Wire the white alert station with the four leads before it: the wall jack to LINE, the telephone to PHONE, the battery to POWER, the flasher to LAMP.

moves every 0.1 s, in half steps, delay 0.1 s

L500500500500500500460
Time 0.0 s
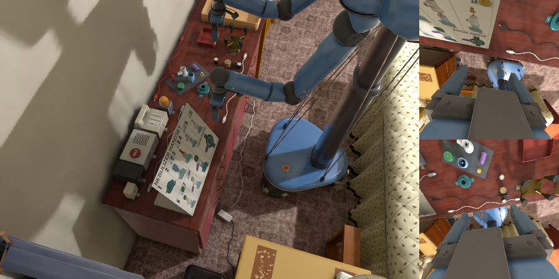C560 R506792572500600500530500595094e583754568 L504805465500600500530500595094e580772463

L498496498500498502460
L494492497498496504460
L483482490497488510500
L468466481496476520460
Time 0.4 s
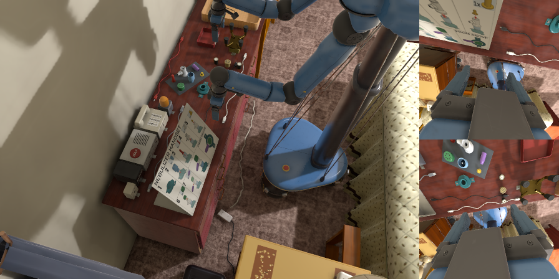C560 R506792572500600500530500595094e583754568 L502803464496600499526502597070e580772463

L453450472494464527471
L442436465493456527500
L436428460490452525500
L434426458488450523500
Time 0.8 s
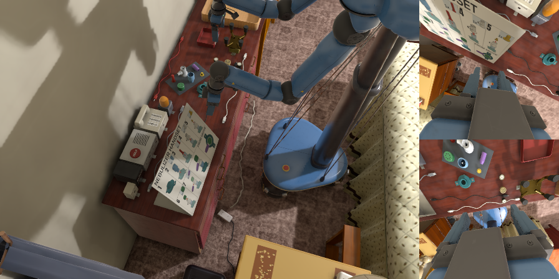C560 R506792572500600500530500595094e583754568 L490790457478597489492509599041e574769462

L436424456486448519500
L435422454486448517500
L437420454486448517500
L438420456484448518500
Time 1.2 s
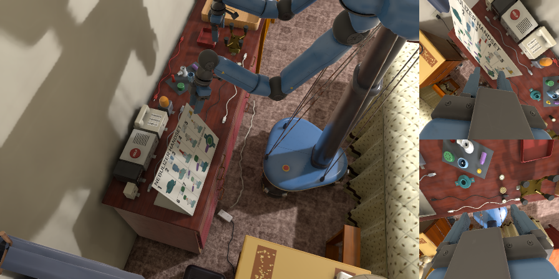C560 R506792572500600500530500595094e583754568 L475772446473591469452515586041e559761463

L438420456483448516500
L439418454485446515500
L439420454485446511500
L442420455486448503500
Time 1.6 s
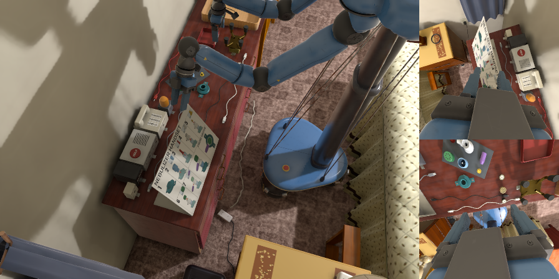C560 R506792572500600500530500595094e583754568 L461755436481583448420517557041e541746464

L454434464487458491500
L473454474490474479500
R502498500 L486468483493482471500
L491474487495486472500
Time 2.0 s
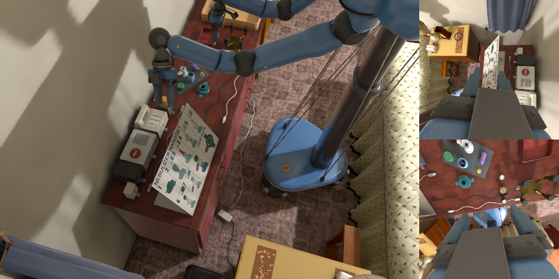C560 R506792572500600500530500595094e583754568 L453743430507579440412533534041e526721464

L493480491496490476500
L495486494496494484500
L498490496497496494500
hold
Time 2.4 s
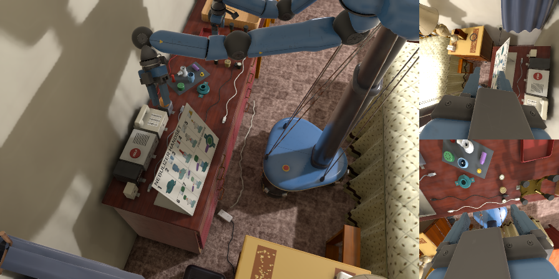C560 R506792572500600500530500595094e583754568 L452740428520576438415545527041e520703463

hold
hold
R500502500 L500502500
R500508500e500508500 L500508500e498502500
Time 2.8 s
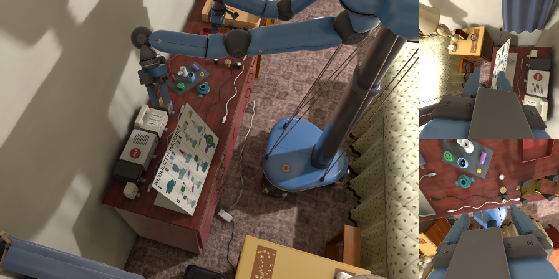C560 R506792572500600500530500595094e583754568 L452740428520576438415545527041e520702463

R500518500e500520500 L500518500e498514500
R500528500e500532500 L500528500e500528500
R500536500e500538500 L500536500e500538500
R500544500e502542500 L500546500e500542500
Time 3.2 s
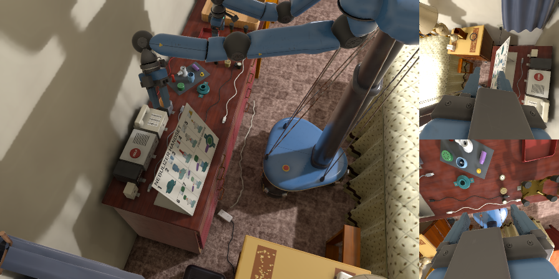C560 R506798572500600500530500595094e583761568 L452746428520576438415545527041e520708463

R500550500e502542500 L500552500e500542500
R502546500e502542500 L502544500e500540500
R502538500e500540500 L502538502e500540500
R500536500e500540500 L502538502e500538500
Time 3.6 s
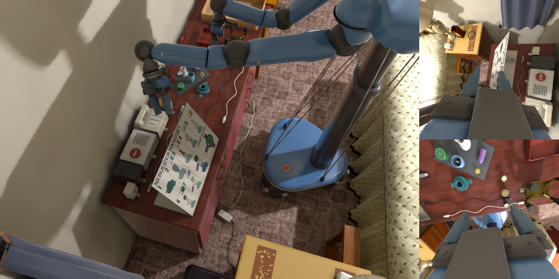C560 R506809572500600500530500595094e583770568 L452757428520576438415545527041e520717463

R500538500e500540500 L502538500e500538500
R500538500e500540500 L500536500e500538500
R502538500e500540500 L500538500e500538500
R502538500e500540500 L500538500e500538500
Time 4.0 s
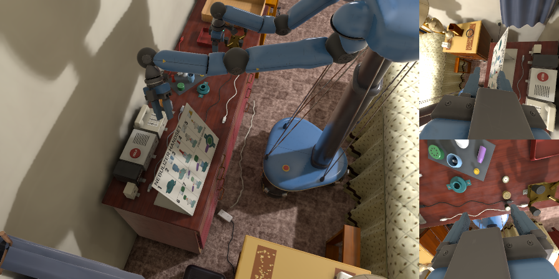C560 R506818572500600500530500595094e583779568 L452765428520576438415545527041e520726464

R500538500e500540500 L502538500e500538500
R500536500e500538500 L502536500e500538500
R500534500e500538500 L502534500e500536500
R500536500e500538500 L500536500e500538500
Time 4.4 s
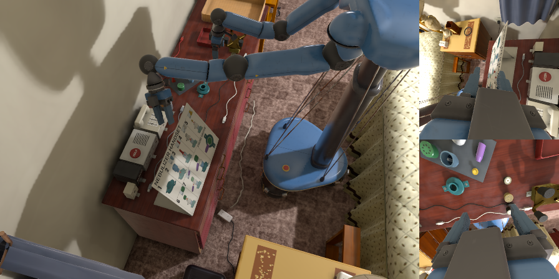C560 R506826572500600500530500595094e583787568 L452774428520576438415545527041e520735463

R500538500e500540500 L500538500e500538500
R502540500e500540500 L500540500e500540500
R502538500e500540500 L502538500e500538500
R500536500e500538500 L502536500e500538500
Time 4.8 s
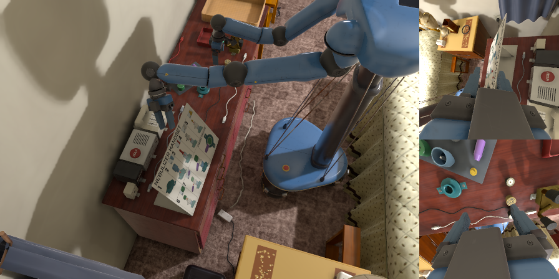C560 R506835572500600500530500595094e583796568 L452783428520576438415545527041e520744463

R500536500e500538500 L502536500e500536500
R500538500e500538500 L500538500e500536500
R500534500e500538500 L500534500e500536500
R500526500e498538500 L500526500e500536500
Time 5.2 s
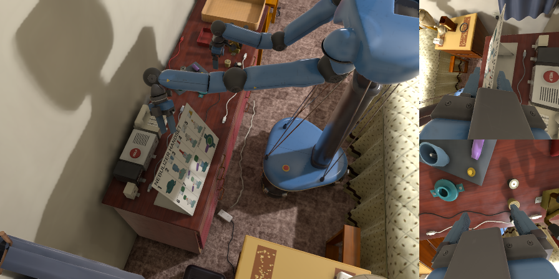C560 R506843572500600500530500595094e583805568 L452791428520576438415545527041e520752463

R502516500e498528500 L502516500e500526500
R502508500e500512500 L502508500e500510500
Re500502500
L502500500
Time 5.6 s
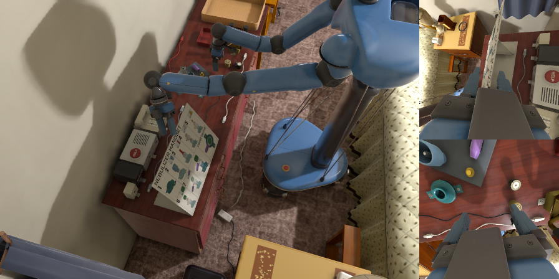C560 R506846572500600500530500595094e583808568 L452793428520576438415545527041e520756463

hold
hold
L500512500500498500500
R500500500 L502522500
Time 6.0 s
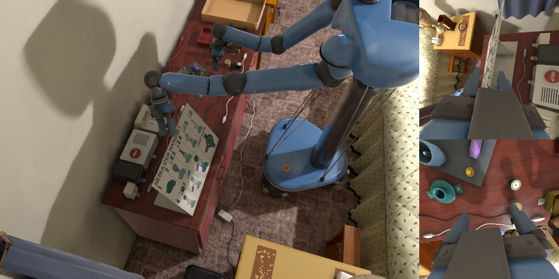C560 R506846572500600500530500595094e583808568 L452794428520576438415545527041e520755463

L502522500
L500518500
L500510500
hold
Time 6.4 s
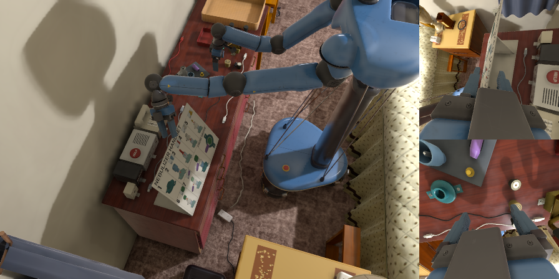C560 R506846572500600500530500595094e583808568 L452798428520576438414545526041e520756463

hold
hold
L502504496
L503512490
L506524479500500502500
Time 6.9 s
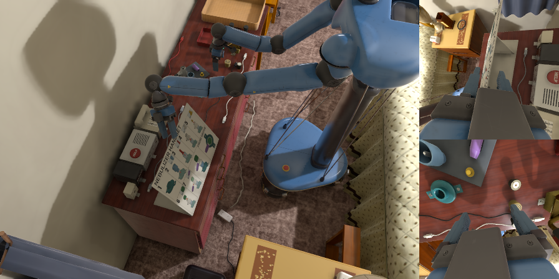C560 R506846572500600500530500595094e583808568 L452800427520576438415545526041e520757463

L509534471
L509538469500500502500
L507534473
L506522483
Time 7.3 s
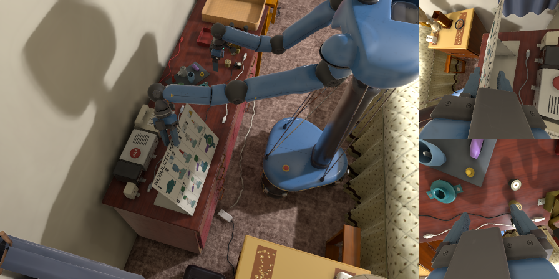C560 R506846572500600500530500595094e583808568 L454808421519576438414543527041e522766460

L503510492
hold
hold
L502498500500500500460
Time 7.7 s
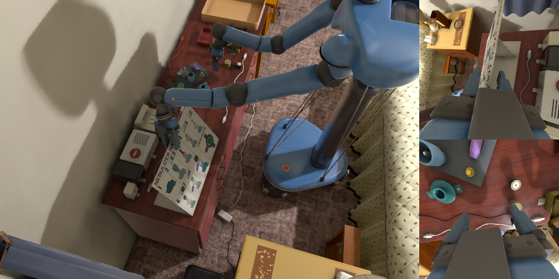C560 R506846572500600500530500595094e583808568 L454809420519576438414543527041e523767459

hold
hold
hold
hold
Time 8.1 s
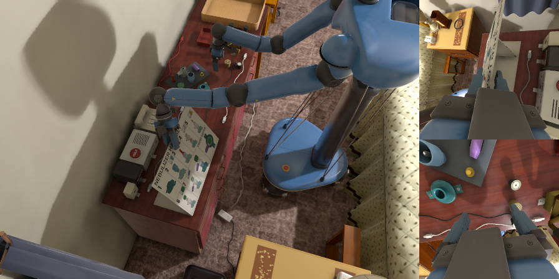C560 R506846572500600500530500595094e583808568 L454809420519576438414543527009e523768459

hold
hold
L498502500
hold
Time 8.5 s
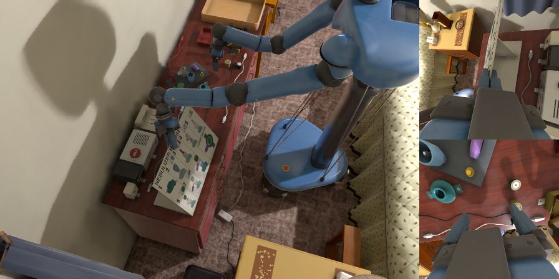C560 R506846572500600500530500595094e583808568 L455809420521576438415545527007e522767459

hold
L498496498
L497484494
L498458480
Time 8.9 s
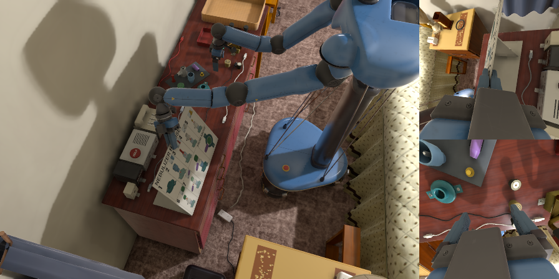C560 R506846572500600500530500595094e583808568 L454807419520576438414544526007e523767459

L502436462500502502500
L512432435498502498500
L520442410
L526462395498502498500
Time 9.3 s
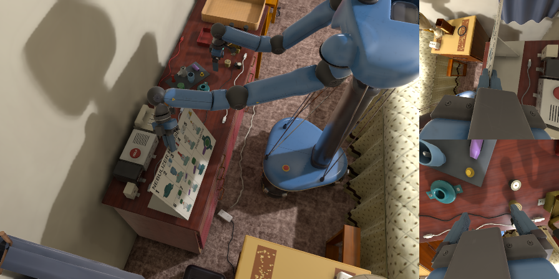C560 R506846572500600500530500595094e583808568 L456794406519576438414544528007e523766451

L530482391498502498500
L534498390
L538504394498500498500
L546504397498502498500
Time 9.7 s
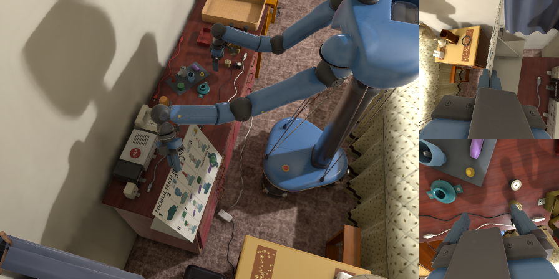C560 R506846572500600500530500595094e583808568 L463793381518575437415544528007e527770439

L555506400498502498500
L561508404
L566508409498500498500
L572510413498502498500
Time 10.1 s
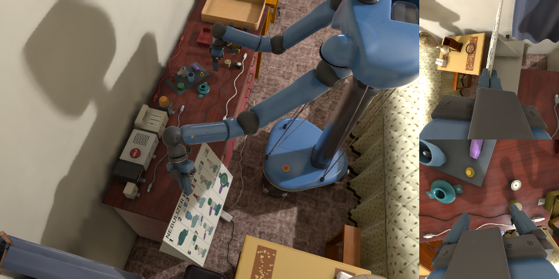C560 R506846572500600500530500595094e583808568 L476795359518574436416545529007e534778428

L577512418498502498500
L581514422498502496500
L585518426498502496500
L588526431498502498500
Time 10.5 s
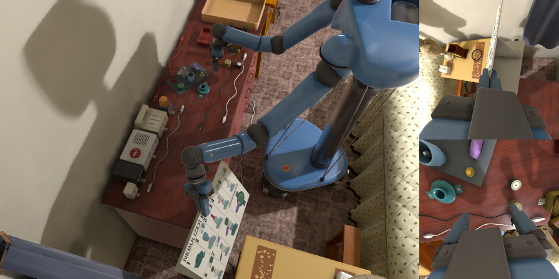C560 R506846572500600500530500595094e583808568 L493800340517573434417547530007e545788419

L588532437498504498500
L589540443498504498500
L588546449498502498500
L588552455498502496500
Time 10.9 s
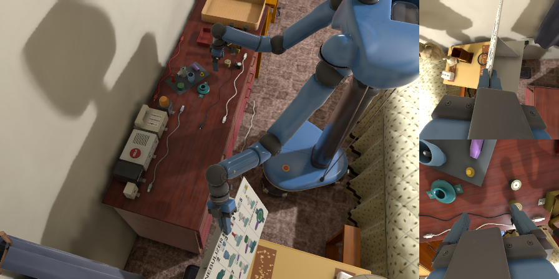C560 R506846572500600500530500595094e583808568 L513809327515572432418547532007e558799416

L587558462
L585560468500502498500
L578556473500504498500
L562548480
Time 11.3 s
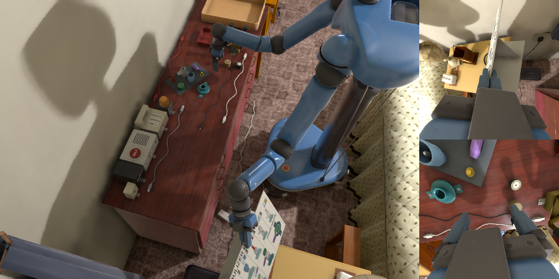C560 R506846572500600500530500595094e583808568 L531823319513571431419548534007e571809416

L545536488498500498500
L526520498
L512510503500500498500
hold
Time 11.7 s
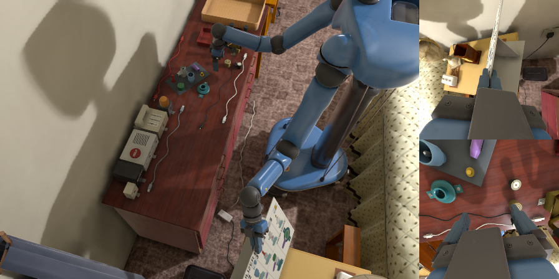C560 R506846572500600500530500595094e583808568 L538829317513571431420549534007e576812418

hold
hold
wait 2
L500494502
hold
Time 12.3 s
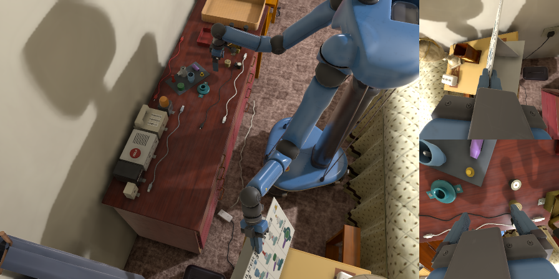C560 R506846572500600500530500595094e583808568 L538829317514571431420549534007e576812418

hold
hold
L502500502
L502504502
L500508500
